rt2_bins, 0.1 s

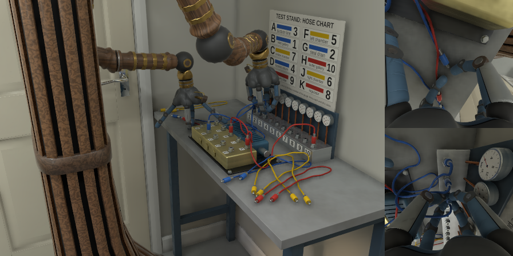R 663 105 934, 17 -1 -99, 69 -71 12, 8, tips 0 -13 178, 13 0 178, 0 14 178, -14 0 178. L 400 260 844, 8 -5 -100, -48 -88 0, 18, tips 0 19 162, 144 0 160, 0 -19 162, -146 0 158. Camera -202 -1204 1485, 35 86 -38, 92 -39 -3

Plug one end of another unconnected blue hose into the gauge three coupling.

0 128 128 128 128 128 128 255 128 128 128 128 128 128 128 128 128 128 128 128 125 125 130 128 128 125 231 128 128 128 128 128 128 128 128 128 128 128 128
